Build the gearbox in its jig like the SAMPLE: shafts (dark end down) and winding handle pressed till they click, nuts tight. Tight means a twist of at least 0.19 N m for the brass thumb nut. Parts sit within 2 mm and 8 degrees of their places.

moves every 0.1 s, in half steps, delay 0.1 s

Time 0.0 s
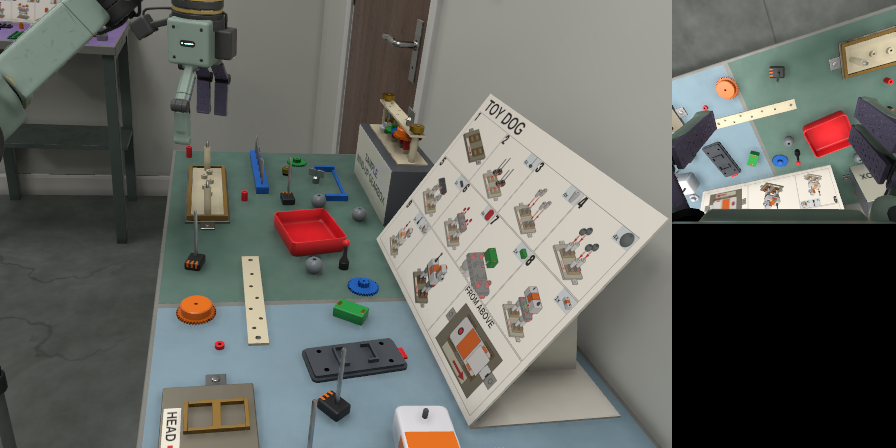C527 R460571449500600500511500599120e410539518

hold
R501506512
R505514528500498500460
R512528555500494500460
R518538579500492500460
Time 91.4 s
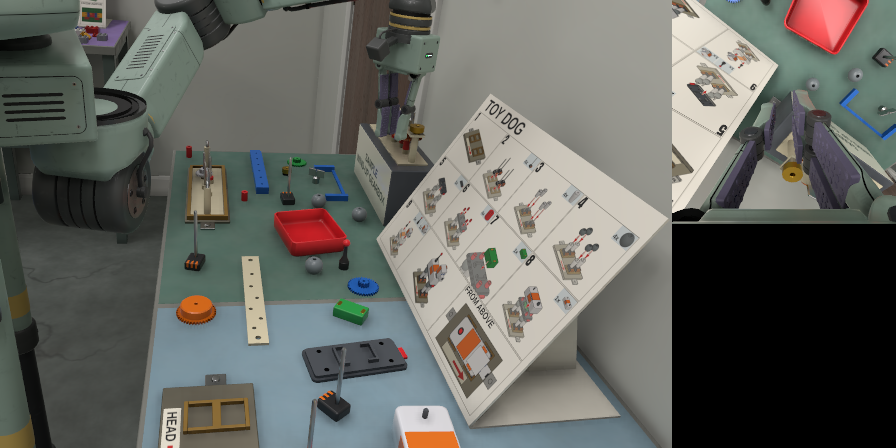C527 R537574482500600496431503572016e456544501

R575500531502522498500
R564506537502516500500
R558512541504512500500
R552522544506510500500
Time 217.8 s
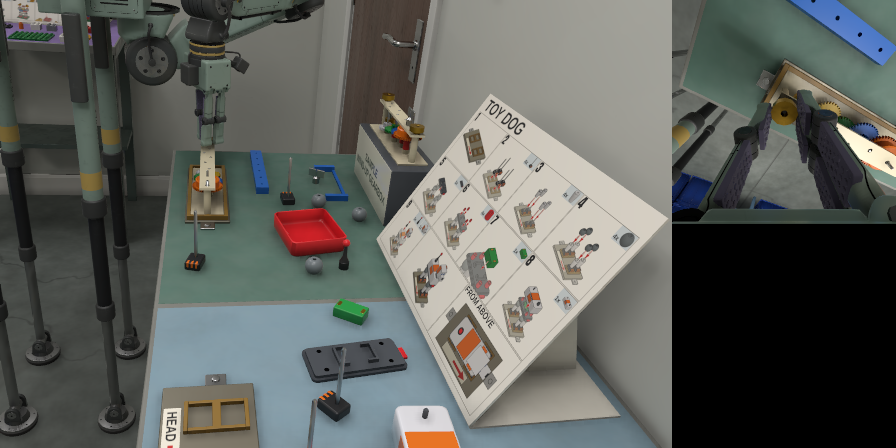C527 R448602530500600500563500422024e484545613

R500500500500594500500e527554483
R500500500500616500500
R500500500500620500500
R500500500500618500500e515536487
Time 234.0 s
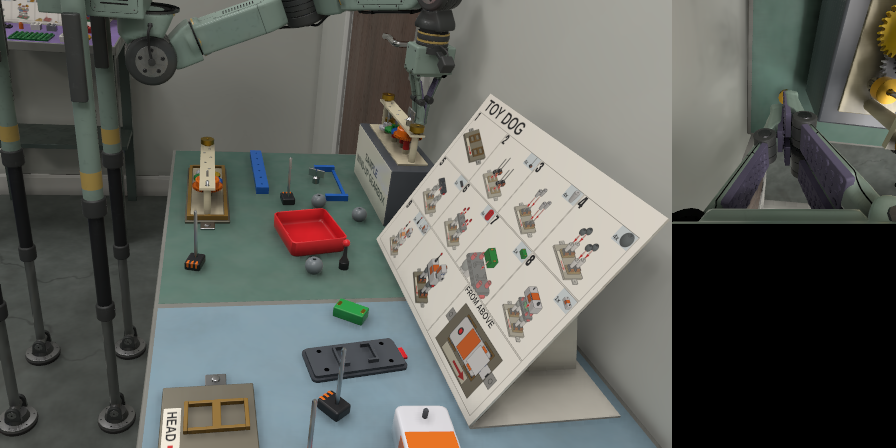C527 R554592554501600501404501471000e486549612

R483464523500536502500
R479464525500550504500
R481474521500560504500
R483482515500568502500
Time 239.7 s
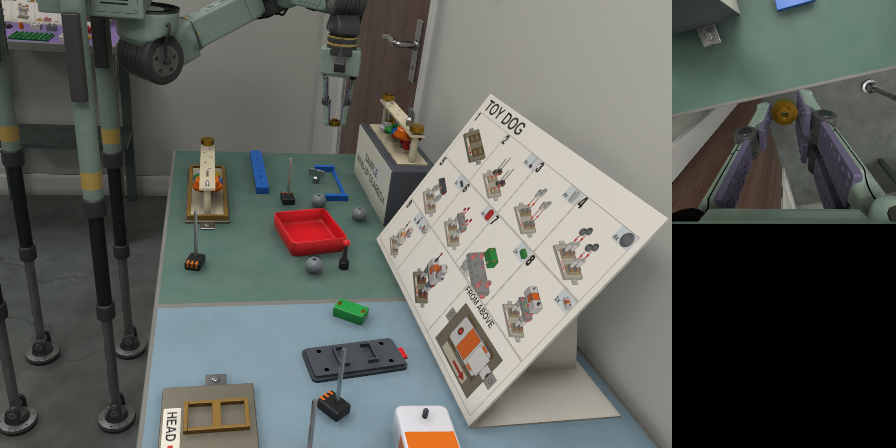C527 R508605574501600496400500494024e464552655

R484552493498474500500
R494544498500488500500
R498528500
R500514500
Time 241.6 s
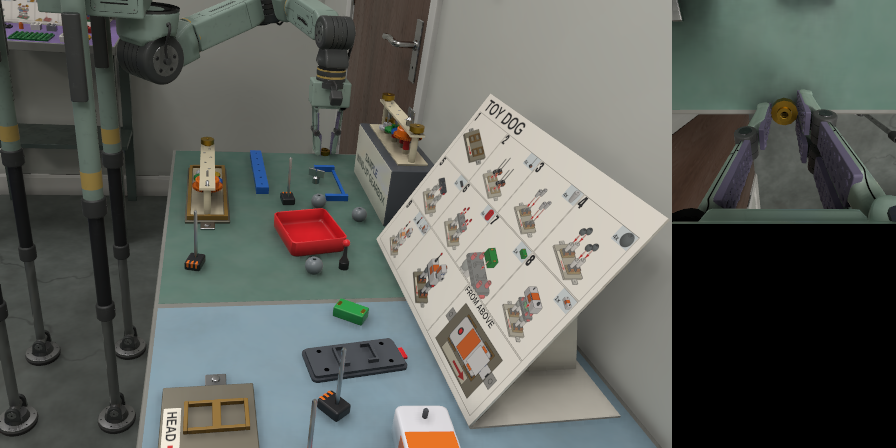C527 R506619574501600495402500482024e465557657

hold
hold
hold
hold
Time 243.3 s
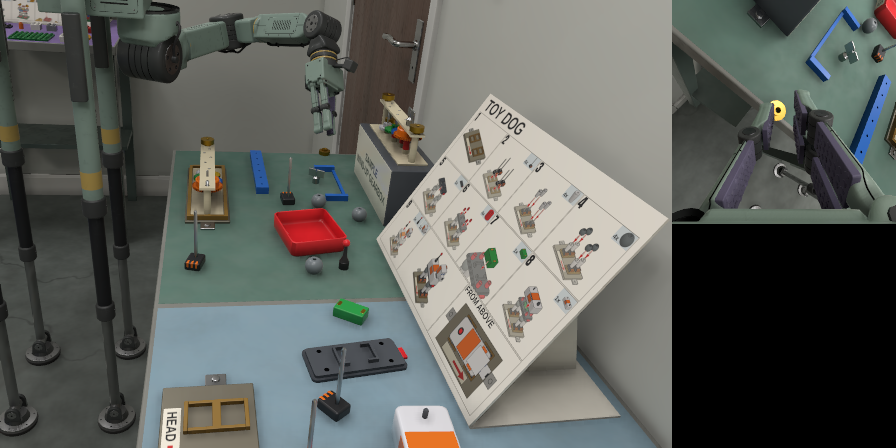C527 R506610580513566426447442438019e428593682

R493520520434472537500
R493528518434478537500
R495532514442484535500
R495536512448490534500
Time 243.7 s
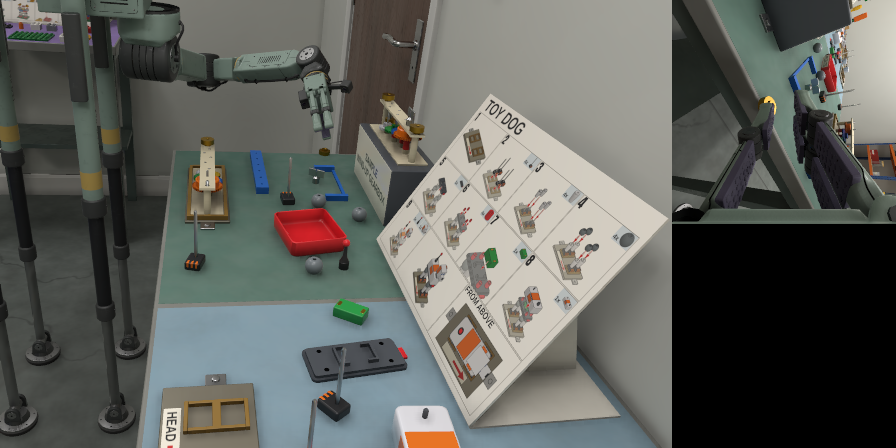C527 R505615585517528406477408468019e413621678

R496536508457494528500
R496532504467498523500
R496524502481500515500
R498518502490500510500
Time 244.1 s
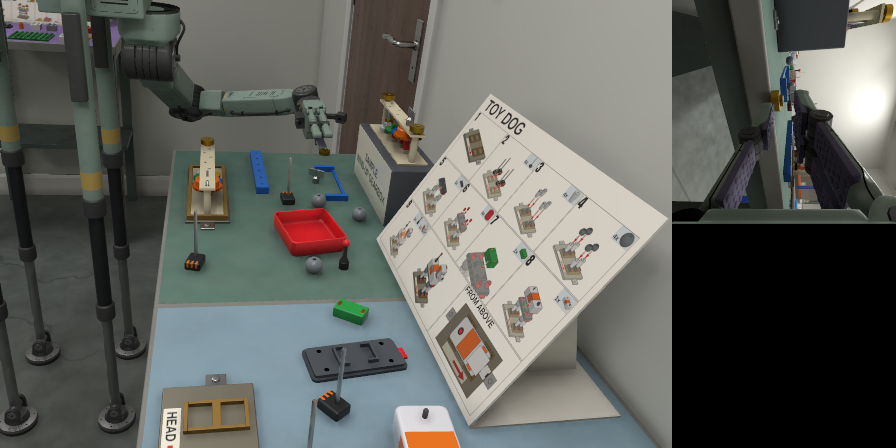C527 R504622586518503402497400497019e406635670

R498510500
hold
R500500500500500500500
hold
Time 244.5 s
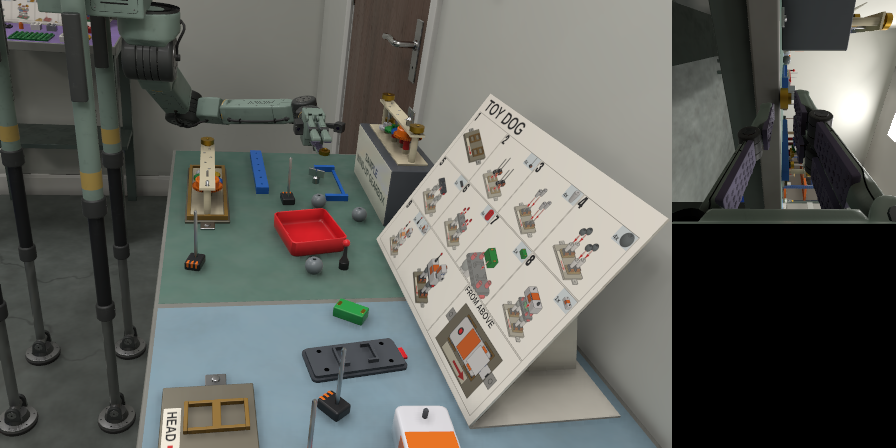C527 R504623586518500402500400500019e406636669

hold
R502500492
R505500482
R505500476
R505498478
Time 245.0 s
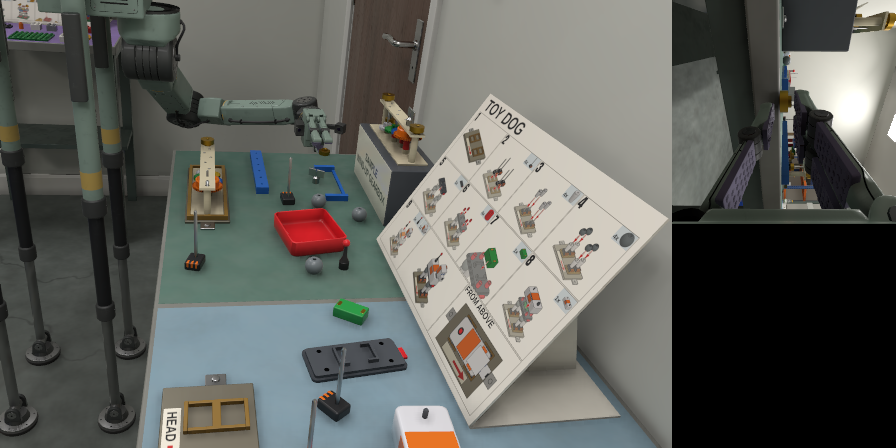C527 R505623583518500402500400500019e408637669

R503498480
R503500482
hold
R500500496
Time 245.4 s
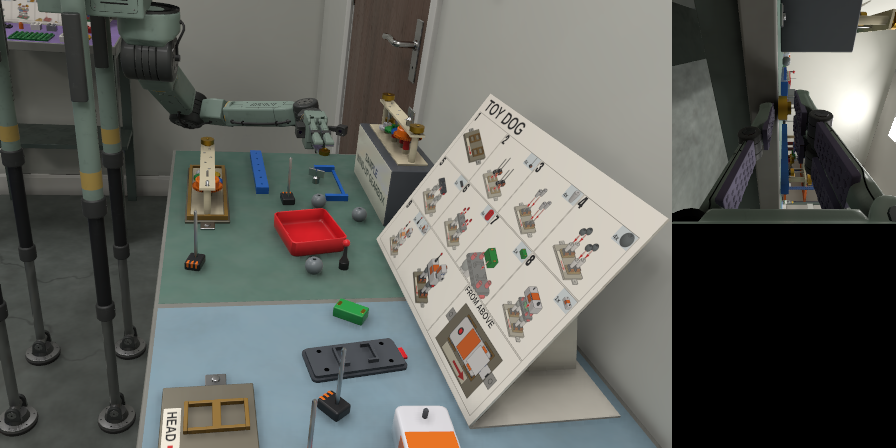C527 R505623579518500402500400500019e409637669

hold
hold
R502500500500500500481
hold
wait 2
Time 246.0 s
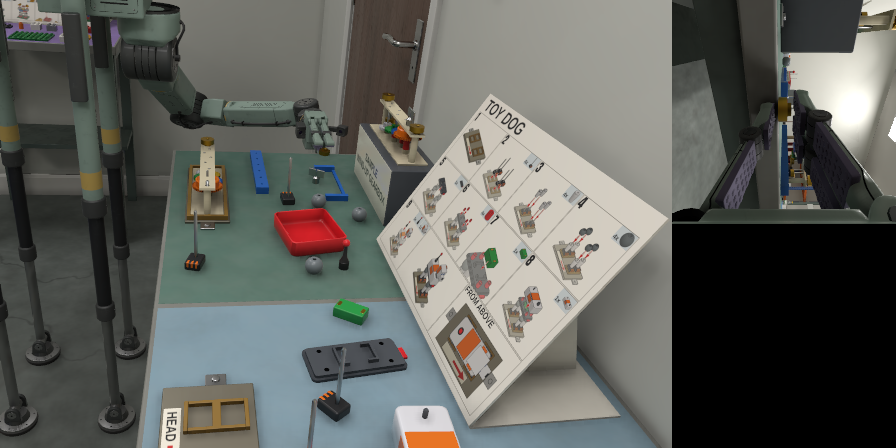C527 R505623579518500402500400500012e410637669

hold
hold
hold
hold
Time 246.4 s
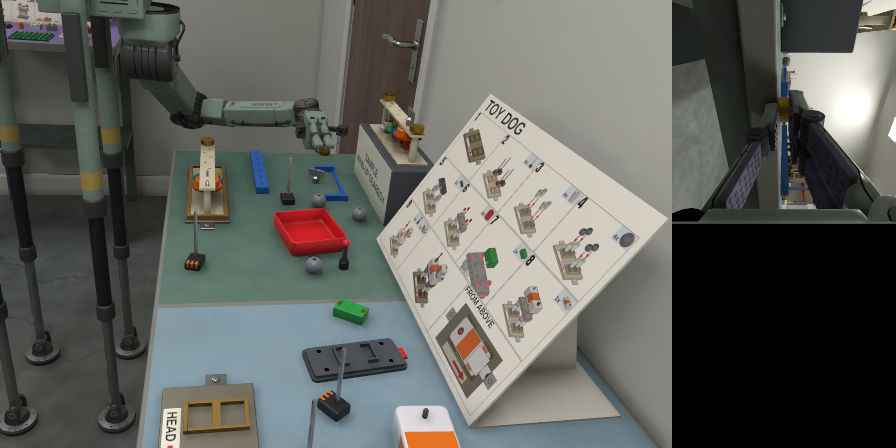C527 R505623579518500402500400500009e410637669

hold
hold
R498486502502500490500
R498474502503502480500
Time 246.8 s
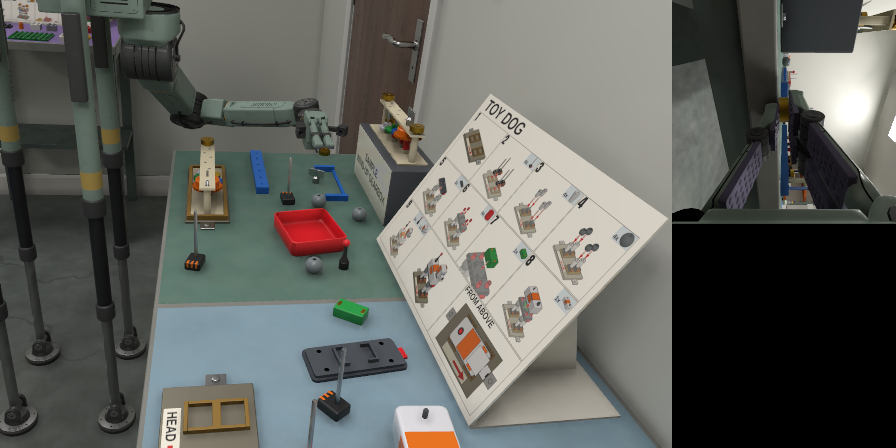C527 R505623579518500402499400500008e409637669

R500474502505502468500
R500482502506500458500
R500490502506500454500
R498492502508500454500
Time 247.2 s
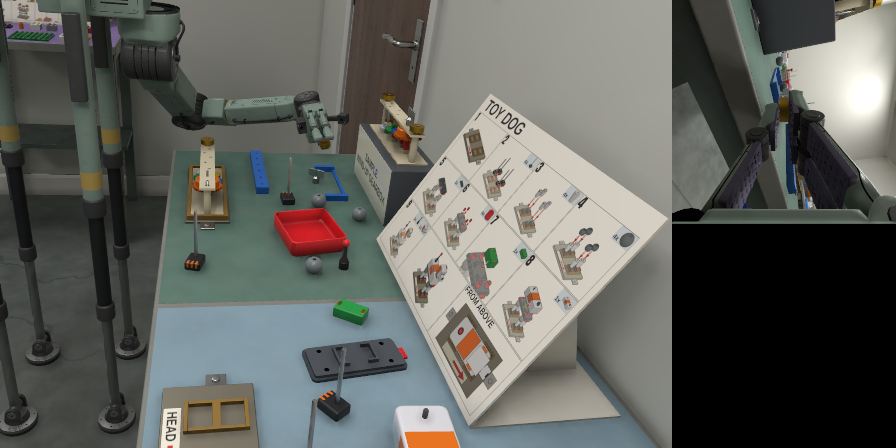C527 R505618580518500402473404495008e410640666

R500496502508500456500
R500496502508500454500
R500498502508500454500
R500498502508500454500
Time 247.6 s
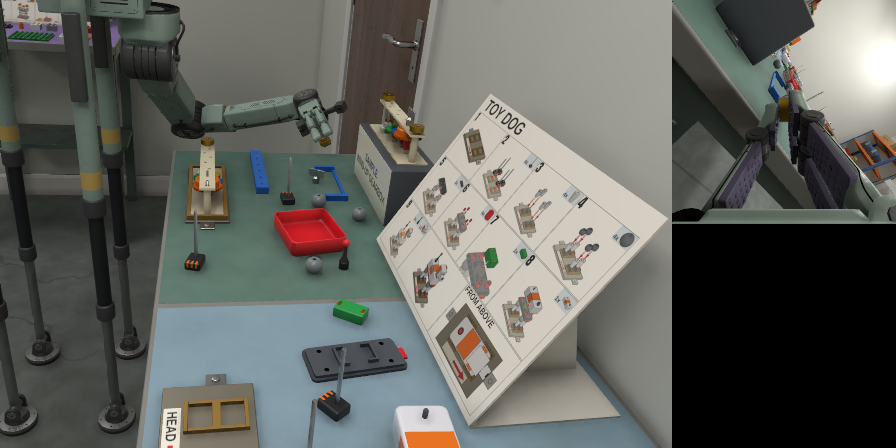C527 R505617580518500402446416490008e411643663

R500498502508500454500
R500498500508500454500
R500498500508500454500
R500500500508500454500
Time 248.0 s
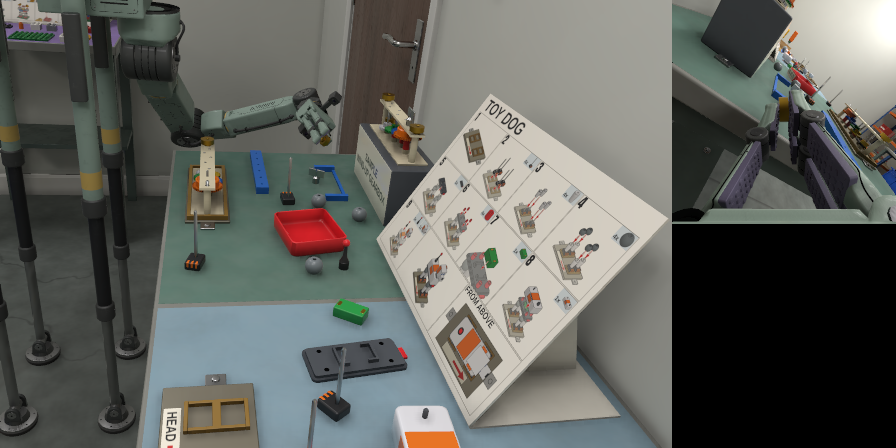C527 R505617581518500402418444485008e411649658

R500500500508500454500
R500500500508500454500
R500500500508500454500
R500498500508500454500
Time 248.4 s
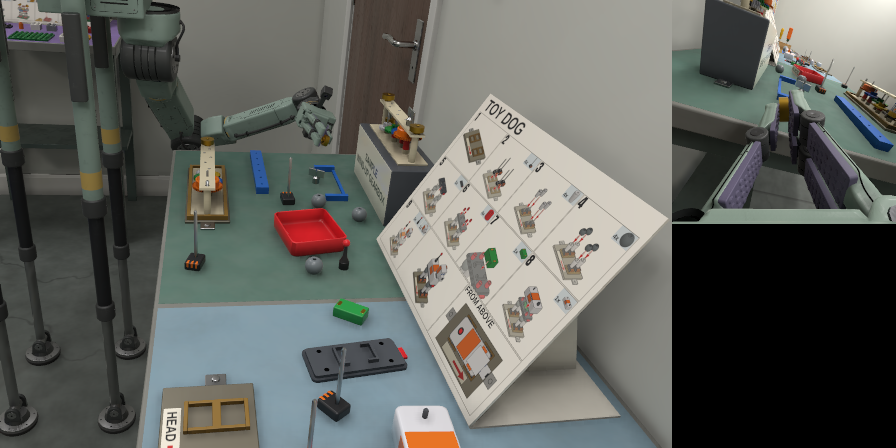C527 R505617581518500402404477483008e412653654

R500498500508500454500
R500500500508500454500
R500500500508500454500
R500500500508500454500
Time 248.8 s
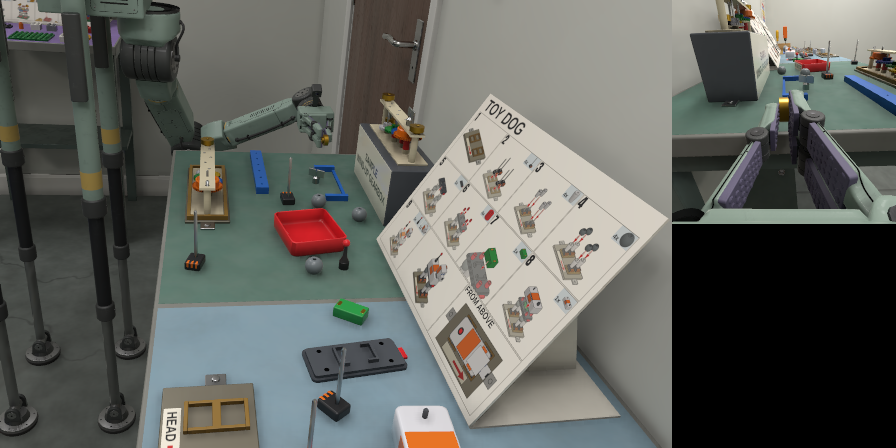C527 R505617581518500402402513482008e413656650

R500500500508500454500
R500502498508500454500
R500500498508500454500
R500500500508500456500
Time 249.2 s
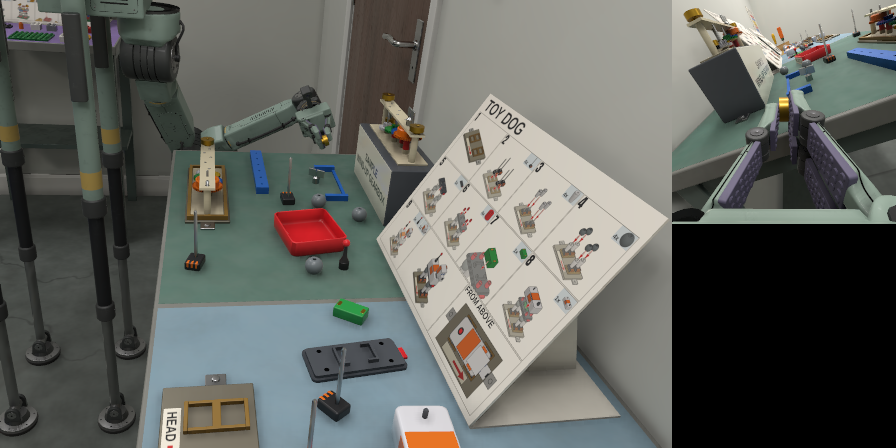C527 R505617581518500402413546484008e414659646

R500502500508500454500
R500502500508500454500
R500500498510500452500
R500502498508500454500
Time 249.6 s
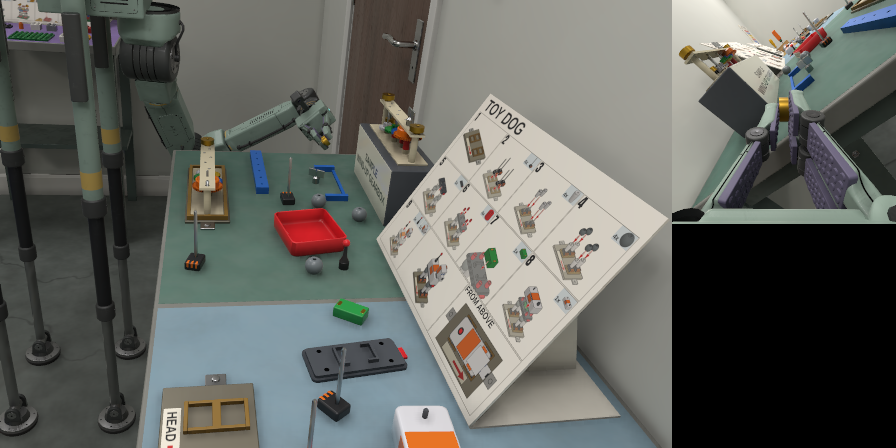C527 R505617581518500402434574488008e415661642

R500502498508500454500
R500502498508500456500
R500504498508500454500
R500506498508500454500
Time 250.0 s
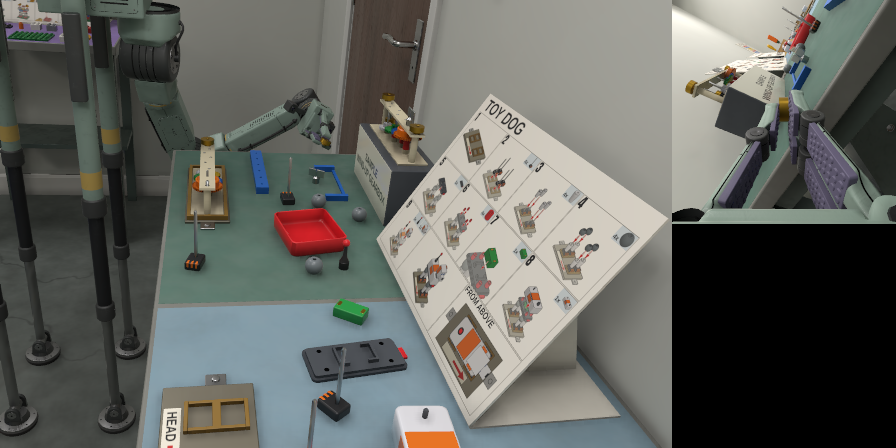C527 R505618580518500402464593493008e415663638

R500506498508500456500
R500508496508500460500
R502512498505500470500
R500514498503500482500
